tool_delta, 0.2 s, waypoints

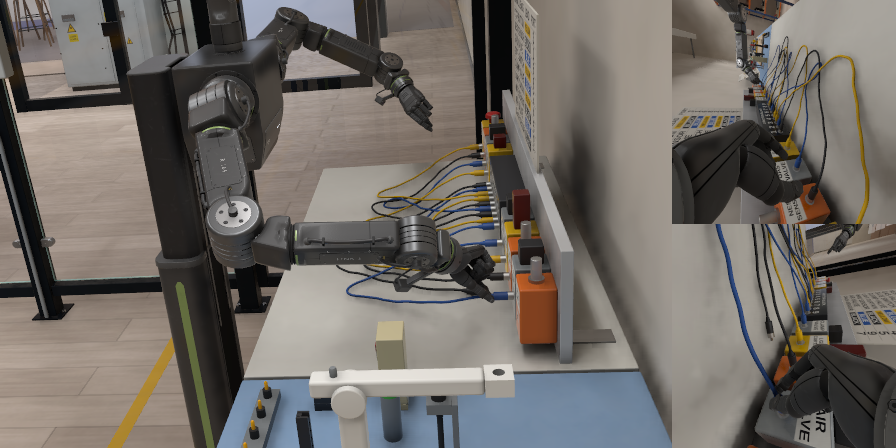R 203 657 1232, 62 77 -15, 26 -3 97, 0, tips 12 27 106, 16 41 105, 5 38 53, -8 36 47, -18 35 43. L 193 577 2053, 64 77 -9, 11 3 99, 19, tips 13 -18 105, 13 -62 106, 5 -36 62, -8 -34 56, -18 -32 50. Base. Camera 721, -4 38 93, 100 10 0

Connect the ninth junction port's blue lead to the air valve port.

R501499499489500487500t502521493i501485493m500500501r500500500l500500501 L499500501500500500499t500500500i500500500m500500500r500500500l500500500 B500500500
